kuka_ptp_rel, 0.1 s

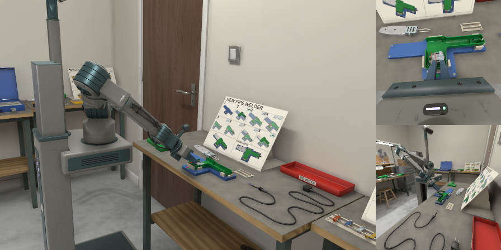R joints 116 62 59 134 4 -5 94, 377 -308 52, 75 4 -66, 4 -100 -1, 10. Torso joints 514. Base. Camera -381 -1398 575, 53 80 -26, 84 -54 4

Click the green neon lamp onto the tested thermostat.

PTP_REL {A1 -0.11, A2 0.26, A3 -0.18, A4 -0.04, A5 -0.08, A6 -0.16, A7 -0.13}
GRIP(9.9)
